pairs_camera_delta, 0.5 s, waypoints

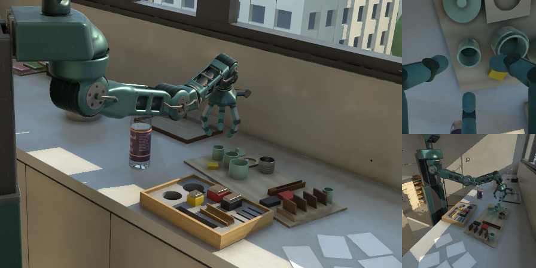R 61 -12 2011, -7 94 35, -9 34 -94, 57, tips 0 -37 152, 31 18 152, -32 18 152. Base. Camera 1663, 7 -94 -35

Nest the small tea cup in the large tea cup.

position x=-1 y=+35 z=+13 rotation rx=+0.1 ry=+0.1 rz=+0.0 grip=-10 thumb thumb_x=+0 thumb_y=+5 thumb_z=-1 index index_x=-7 index_y=-4 index_z=-2 middle middle_x=+7 middle_y=-4 middle_z=-2 | base forward=+0 left=+0 turn_left=+0.0
